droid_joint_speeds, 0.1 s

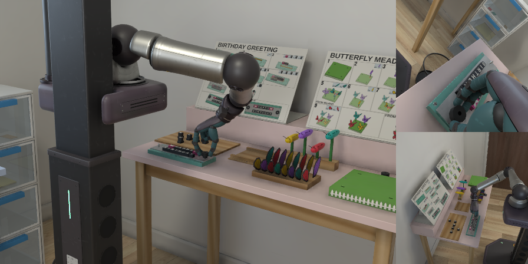R joints 74 98 66 101 117 -63 88, 387 -57 39, 0 1 -100, -27 96 1, 20, tips 15 28 124, 24 63 125, 6 62 125, -10 43 56, -22 42 51. Torso joints 770. Base. Camera -1005 -1054 589, 77 57 -27, 60 -80 2

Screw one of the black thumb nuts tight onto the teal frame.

[0.00, 0.00, 0.00, 0.00, 0.00, 0.00, 0.00, 0.72, 0.007, -0.018, -0.001, 0.001, 0.026, -0.003, 0.000, 0.026, -0.002, 0.000, 0.000, 0.000, 0.000, 0.000, 0.000, 0.000, 0.000, 0.000, 0.00]
